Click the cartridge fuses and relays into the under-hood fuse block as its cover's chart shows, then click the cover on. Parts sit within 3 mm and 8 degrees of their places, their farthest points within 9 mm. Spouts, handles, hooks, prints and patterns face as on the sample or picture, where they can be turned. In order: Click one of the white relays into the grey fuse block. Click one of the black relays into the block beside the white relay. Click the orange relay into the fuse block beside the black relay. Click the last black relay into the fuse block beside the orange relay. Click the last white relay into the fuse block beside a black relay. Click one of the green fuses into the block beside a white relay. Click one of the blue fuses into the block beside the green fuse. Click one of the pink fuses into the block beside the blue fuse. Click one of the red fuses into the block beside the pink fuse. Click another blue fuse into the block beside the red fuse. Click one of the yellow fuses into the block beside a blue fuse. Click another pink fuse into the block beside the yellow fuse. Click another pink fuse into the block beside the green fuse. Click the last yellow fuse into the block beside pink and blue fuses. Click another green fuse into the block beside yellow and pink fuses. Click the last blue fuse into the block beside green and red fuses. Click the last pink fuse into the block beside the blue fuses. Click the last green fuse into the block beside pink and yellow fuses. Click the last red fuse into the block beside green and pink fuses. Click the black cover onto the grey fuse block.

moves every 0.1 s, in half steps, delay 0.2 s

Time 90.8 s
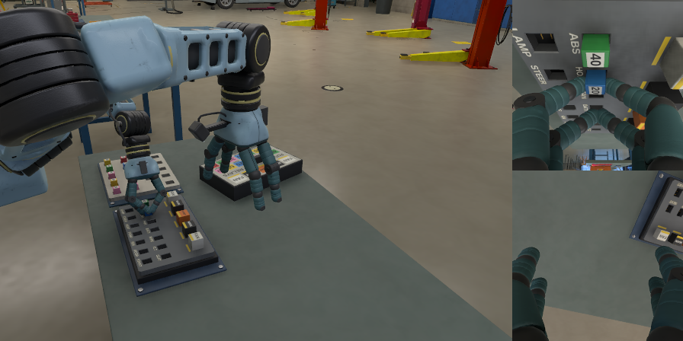C527 R495582396500600500432500573112t519434631i519566631m481566631r481434631e455523331 L435640465520589459590500543011t518512629i519484630m481495627r481505627e372554528

L497498503
L497496503
hold
hold
hold
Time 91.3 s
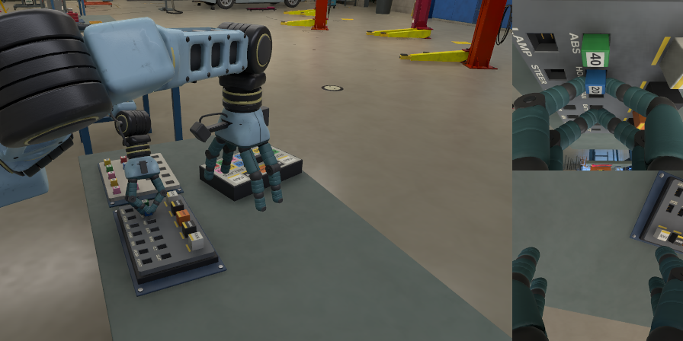C527 R496582396500600500432500573112t519434631i519566631m481566631r481434631e455523331 L435640465519589459590500543011t518512629i519484630m481495627r481505627e371553528

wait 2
Lt500484492i500527486m500520487r500480487
L496498501t500501500i500501500m500499500r500499500
Lt500502500i500498500m500498500r500502500
L494496499t500504500i500496500m500496500r500504500
L494482499t500503500i500496500m500497500r500504500e496484501
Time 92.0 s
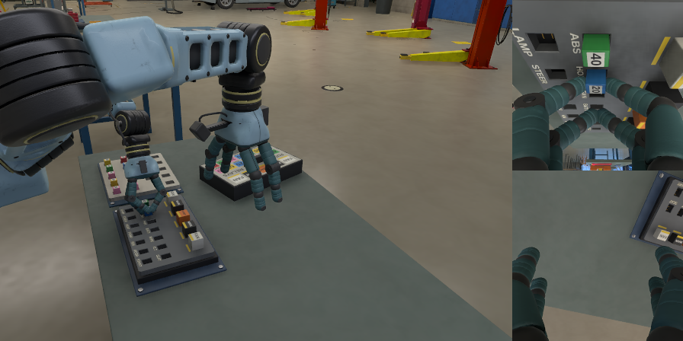C527 R496582396500600500432500573112t519434631i519566631m481566631r481434631e455523331 L435640465520589459590500543015t518514629i519483631m481494627r481506627e371553528

Re501498502 L491464502e490476503
L477452519i500499500m500494501r500506501e467470513
L460450540t500502501m500492502r500508502
L439466564t500503501m500491503r500509503
L423484583t500504501i500499500m500492502r500508502
